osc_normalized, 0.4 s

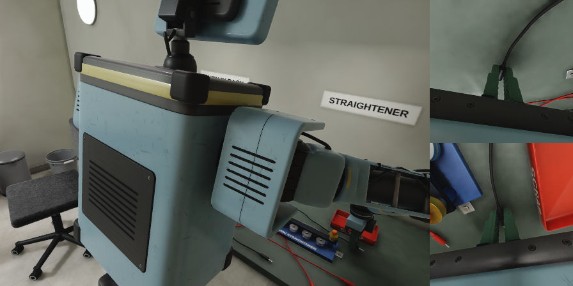R 461 -407 28, -1 -9 -100, 99 -14 0, 10. L 467 8 31, -25 17 -95, -56 -83 0, 10. Base. Camera -337 -381 641, 73 55 -40, 63 -78 7

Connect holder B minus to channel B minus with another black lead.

[0.002, 0.171, 0.467, 0.000, -0.008, 0.258, 1.00, 0.010, 0.128, 0.463, -0.005, -0.025, -0.372, 1.00, 0.000, 0.000, 0.000]
